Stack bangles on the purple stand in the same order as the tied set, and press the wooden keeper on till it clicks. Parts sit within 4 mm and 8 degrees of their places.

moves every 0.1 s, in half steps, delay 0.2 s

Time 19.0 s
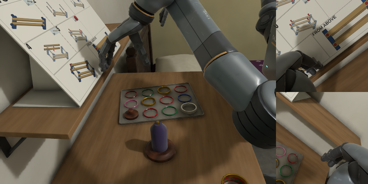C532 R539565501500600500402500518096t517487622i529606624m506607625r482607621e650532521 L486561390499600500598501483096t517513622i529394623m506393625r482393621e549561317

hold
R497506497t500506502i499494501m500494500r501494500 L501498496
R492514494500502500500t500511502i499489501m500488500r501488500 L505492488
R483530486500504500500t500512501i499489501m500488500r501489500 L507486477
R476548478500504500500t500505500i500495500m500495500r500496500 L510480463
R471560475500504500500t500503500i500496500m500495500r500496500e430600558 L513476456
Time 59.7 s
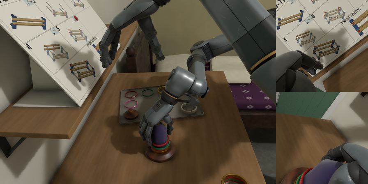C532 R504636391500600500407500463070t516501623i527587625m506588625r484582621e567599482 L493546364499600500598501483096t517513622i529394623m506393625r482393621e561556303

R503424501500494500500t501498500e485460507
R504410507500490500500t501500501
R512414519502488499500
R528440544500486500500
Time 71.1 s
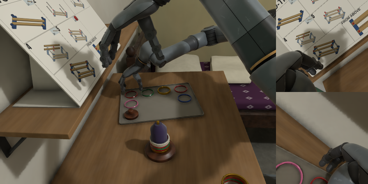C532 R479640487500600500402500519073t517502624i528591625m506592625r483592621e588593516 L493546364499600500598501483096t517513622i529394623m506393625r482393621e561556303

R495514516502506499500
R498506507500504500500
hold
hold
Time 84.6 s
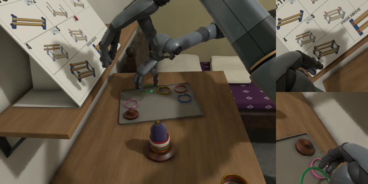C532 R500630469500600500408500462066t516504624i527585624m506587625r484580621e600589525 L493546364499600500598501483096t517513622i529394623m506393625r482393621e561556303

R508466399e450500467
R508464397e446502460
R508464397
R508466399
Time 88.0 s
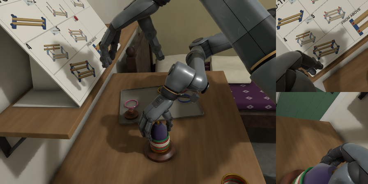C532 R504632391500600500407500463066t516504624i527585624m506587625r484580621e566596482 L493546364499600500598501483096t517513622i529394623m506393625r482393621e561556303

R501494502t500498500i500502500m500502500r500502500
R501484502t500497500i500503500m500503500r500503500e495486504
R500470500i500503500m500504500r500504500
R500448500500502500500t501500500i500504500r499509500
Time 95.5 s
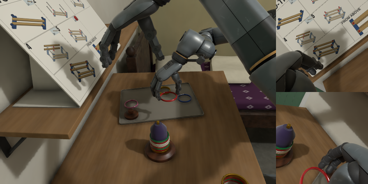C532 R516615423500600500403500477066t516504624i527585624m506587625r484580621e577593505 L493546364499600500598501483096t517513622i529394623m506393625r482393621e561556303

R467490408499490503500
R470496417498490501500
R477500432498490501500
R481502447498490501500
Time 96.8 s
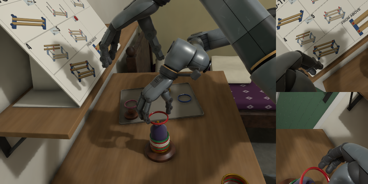C532 R505613391500600500407500463066t516504624i527585624m506587625r484580621e563588481 L493546364499600500598501483096t517513622i529394623m506393625r482393621e561556303

R499532498
R498544501
R500550500
R500550500
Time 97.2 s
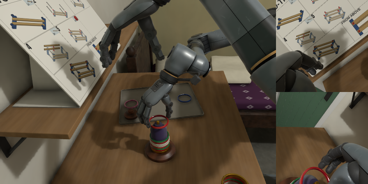C532 R504619391500600500407500463066t516504624i527585624m506587625r484580621e564591482 L493546364499600500598501483096t517513622i529394623m506393625r482393621e561556303

R500540500
R500532500e503508503
R500520500
R501512502
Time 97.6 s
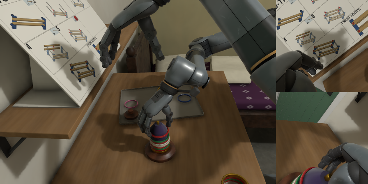C532 R504629391500600500407500463066t516504624i527585624m506587625r484580621e565595482 L493546364499600500598501483096t517513622i529394623m506393625r482393621e561556303

hold
hold
hold
Rt500501500i500499500
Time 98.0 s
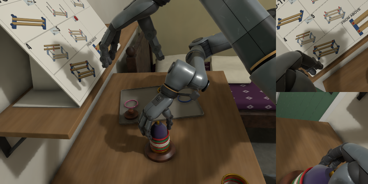C532 R504630391500600500407500463067t516503624i527585624m506587625r484580621e566595482 L493546364499600500598501483096t517513622i529394623m506393625r482393621e561556303

R500498500t499500500i500499500
R500496500t500499500i500501500m500501500r500501500
R500492500t500498500i500502500m500502500r500502500
R500484500t501498500i500503500m500503500r500503500
R500470500t500496500i501506500m500505500r499506500
R501446502t500498500i501506500r499511500
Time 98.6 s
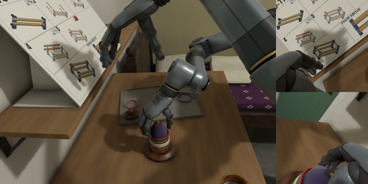C532 R504629391500600500407500463069t516502624i527587624m506589625r484581621e565595482 L493546364499600500598501483096t517513622i529394623m506393625r482393621e561556303

R502430508500504500500r499510500
R505432530500508500500t501501500
R509448556500510500500
R511474582500512500500e522494562
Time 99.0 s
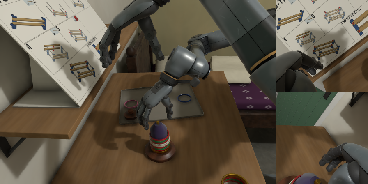C532 R505615394500600500406500466077t516500624i528593625m506593625r483593621e564590484 L493546363499600500598501483096t517513622i529394623m506393625r482393621e561556303

R515498600502514499500e535504577
R516514606502512499500e546512580
R516524606500512500500e554514578
R513530603500512500500
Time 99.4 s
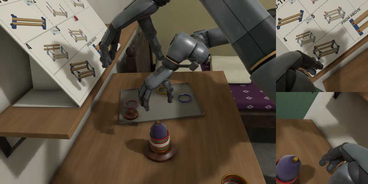C532 R508613414499600500403499475076t517500624i528593625m506593625r483593621e572591499 L493546364499600500598501482096t517513622i529394623m506393625r482393621e561556303

R515534602501512497500
R515536602501512497500
R515538600500512500500
R515536600500514500500
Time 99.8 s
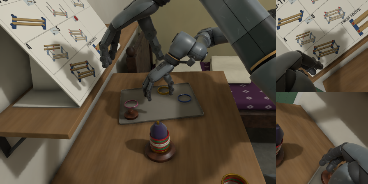C532 R512620437500600500401500484076t517500624i528593625m506593625r483593621e586594515 L493546364499600500598501482096t517513622i529394623m506393625r482393621e561556303

R515536600500514500500e575488552
R515536600500512500500
R515536600502512499500
R516538598502512499500
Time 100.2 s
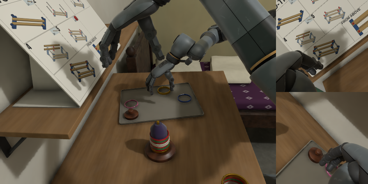C532 R515628459499600500400499494076t517500624i528593625m506593625r483593621e603592526 L493546364499600500598501483096t517513622i529394623m506393625r482393621e561556303

R514538598500512500500
R513536596500512500500
R513534588500512500500
R511532570500514500500
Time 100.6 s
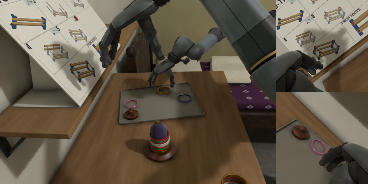C532 R519636481499600500400499503076t517500624i528593625m506593625r483593621e619587532 L493546364499600500598501483096t517513622i529394623m506393625r482393621e561556303

R508528552500514500500
R504522534502510499500
R502516520e503492501
R500508508500502500500e503494501
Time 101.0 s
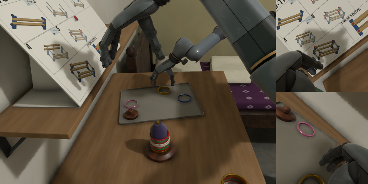C532 R521643493499600500401499512076t517500624i528593625m506593625r483593621e625585533 L493546364499600500598501483096t517513622i529394623m506393625r482393621e561556303

hold
hold
hold
R501508497
R501514497
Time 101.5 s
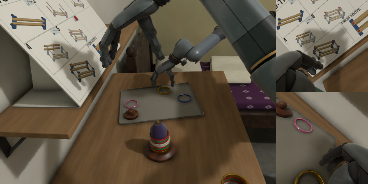C532 R521644494499600500401499513076t517500624i528593625m506593625r483593621e626584534 L493546364499600500598501483096t517513622i529394623m506393625r482393621e561556303

R501522497
R501524497
R500524500
R500520500
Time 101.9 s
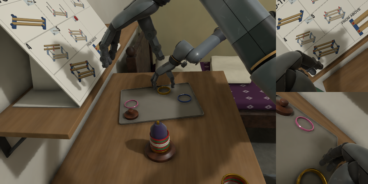C532 R521647493499600500401499513076t517500624i528593625m506593625r483593621e625587533 L493546364499600500598501483096t517513622i529394623m506393625r482393621e561556303

R500514500
Rm500501500
R502508499
hold
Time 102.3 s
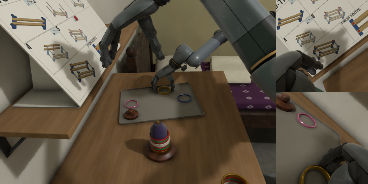C532 R521650494499600501401498513076t517500624i528593625m506593624r483593621e626589533 L494546364499600500598501483096t517513622i529394623m506393625r482393621e561556303

hold
R502510499t500505500i499494500m500495500r500495500
hold
Rt500506500i499494500r500495500
Rt500507500i500495500m500495500r500495500
Rm500495500r500495500
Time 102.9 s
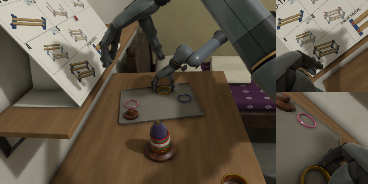C532 R521650493499600501401499513072t516501623i527588625m506591624r484589621e625589533 L494546364499600500598501483096t517513622i529394623m506393625r482393621e561556303

Rt501507500i500499500m500495500
Rt501502500m500495500
R501508502t501505501i500498500m500500501r500497500
R501504502t501509501i500495500m500500501
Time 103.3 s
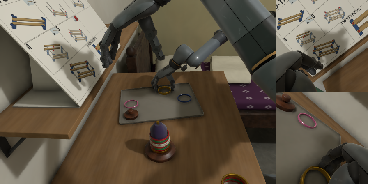C532 R521650493499600501401499512068t516502623i527586624m506588624r484584621e625589533 L494546363499600500598501483096t517513622i529394623m506393625r482393621e561556303

R501496502
R501484502r500499500
R499466498i500494500m500499500
R499446484t500506500
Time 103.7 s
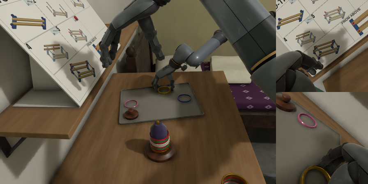C532 R521650494499600500401499513066t517505624i527586624m506587625r484581621e625589533 L493546364499600500598501483096t517513622i529394623m506393625r482393621e561556303

R496434466
R490440436502498499500
R486452410502494499500
R485460400500490500500e432526477
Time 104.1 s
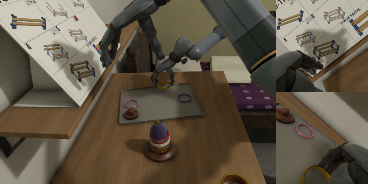C532 R520637486499600501401499512065t516505623i527586624m506587625r484581621e621586533 L494546364499600500598501483096t517513622i529394623m506393625r482393621e561556303

R485462398500486500500e426520473
R485464398499484498500e425522467
R487464397497484499500e422518459
R485464398498484501500e423512455
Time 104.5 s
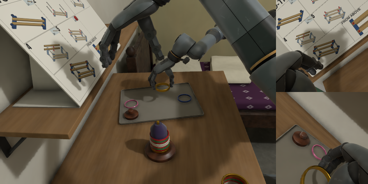C532 R516629464500600501400500503065t516505623i527586624m506587625r484581621e605592527 L493546364499600500598501483096t517513622i529394623m506393625r482393621e561556303

R485464398501484502500e424508451
R487464397500486500500e424502444
R487464397498486501500e426498439
R485466398498484501500e429492434
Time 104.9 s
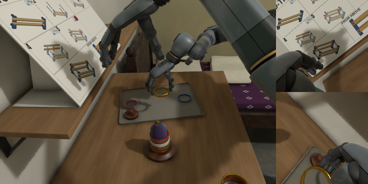C532 R513621441500600501400500491065t516505623i527586624m506587625r484581621e588593516 L493546364499600500598501483096t517513622i529394623m506393625r482393621e561556303

R486468395500484500500
R486472395500484500500
R486480395498484501500
R485486400498486501500
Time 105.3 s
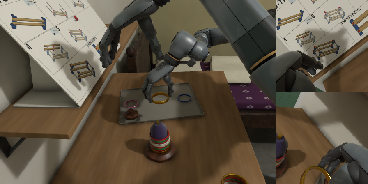C532 R509614418500600501402501479065t516505623i527586624m506587625r484581621e573591501 L493546364499600500598501483096t517513622i529394623m506393625r482393621e561556303

R488494407498486501500
R490498421499484503500
R492502440499486503500
R494502460498490501500e487488473
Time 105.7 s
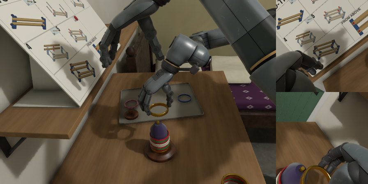C532 R506612398500600500405500468065t516505623i527586624m506587625r484581621e565589486 L493546363499600500598501483096t517513622i529394623m506393625r482393621e561556303

R497500478500492500500e493490485
R500500492
hold
R500500500
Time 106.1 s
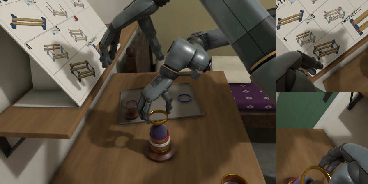C532 R505613391500600501407500463065t516505623i527586624m506587625r484581621e563588481 L493546364499600500598501483096t517513622i529394623m506393625r482393621e561556303

hold
R500500500
R500506500
R502514499
R502528499
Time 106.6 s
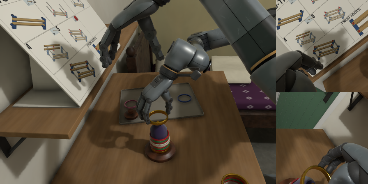C532 R505613391500600500407500463065t516505623i527586624m506587625r484581621e563588481 L493546364499600500598501483096t517513622i529394623m506393625r482393621e561556303

R501540497
R499544498
R500542500
R501536502
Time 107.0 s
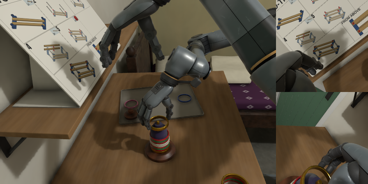C532 R505621391500600500407500463065t516505623i527586624m506587625r484581621e564592481 L493546364499600500598501483096t517513622i529394623m506393625r482393621e561556303

R501528502
R500518500
R502510499
R500504500
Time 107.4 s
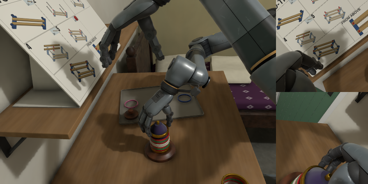C532 R505628391500600500407500463065t516505623i527586624m506587625r484581621e565595482 L493546364499600500598501483096t517513622i529394623m506393625r482393621e561556303

hold
hold
Rt502506500
Rt501505500i499495500
R502498499t500502500i500498500
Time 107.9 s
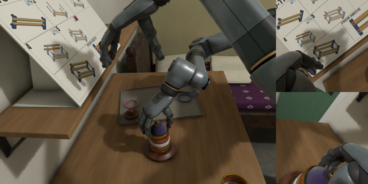C532 R505629391500600500407500463065t516505623i527586624m506587625r484581621e566595482 L493546364499600500598501483096t517513622i529394623m506393625r482393621e561556303

R502496499t499500500i500501500m500501500r500501500
R500496500t500499500i500502500m500502500r500502500
R500494500t500498500i500502500m500503500r500503500
R500484500t500497500i500502500m500503500r500503500
